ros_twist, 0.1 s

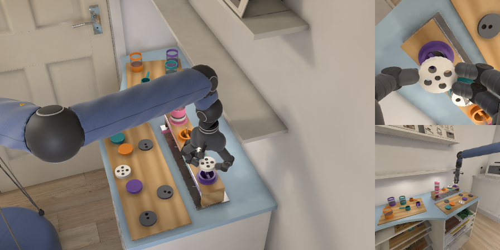R 820 -567 137, 6 11 -99, -68 73 4, 47, tips 0 -37 161, 15 33 160, -15 32 160. Camera 363 -1403 1152, 31 68 -66, 90 -43 -1

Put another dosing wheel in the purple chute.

twist: {linear: {x: -0.001, y: -0.006, z: -0.026}, angular: {x: 0.00, y: 0.00, z: 0.00}}
gripper: {position: 0.033}
thumb: {thumb_x: 0.000, thumb_y: 0.000, thumb_z: 0.000}
index: {index_x: 0.000, index_y: 0.000, index_z: 0.000}
middle: {middle_x: 0.000, middle_y: 0.000, middle_z: 0.000}
